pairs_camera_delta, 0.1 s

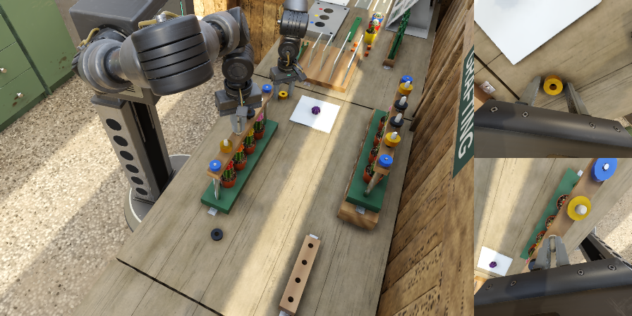R 4 -87 898, 0 63 78, -95 25 -20, 11. L 178 -247 1267, 0 63 78, -95 25 -20, 49. Camera 847, 0 -63 -78

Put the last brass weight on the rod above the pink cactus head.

R: position x=+0 y=+0 z=+0 grip=-11 | L: position x=+0 y=+0 z=+0 rotation rx=+0.0 ry=-0.3 rz=+0.3 grip=-40
